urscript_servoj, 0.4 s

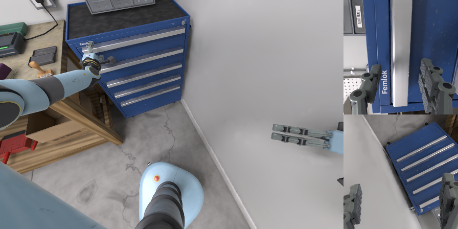R joints -10 29 102 65 -67 -27, 391 -260 114, 33 58 -75, -51 78 37, 104. L joints 9 25 46 -114 -29 -122, 521 622 97, 79 60 -11, -9 -6 -99, 58. Torso joints 626. Camera 131 25 468, 44 18 -88, 38 -92 0
servoj([-0.1747, 0.5144, 1.7793, 1.1306, -1.1748, -0.4773]) # right
rq_move(0) # right
servoj([0.1599, 0.4299, 0.8041, -1.9935, -0.5135, -2.1277]) # left
rq_move(113) # left
set_torso([0.626])

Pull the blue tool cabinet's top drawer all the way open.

servoj([0.2136, 0.4300, 0.7230, -2.0692, -0.5120, -2.0578]) # left
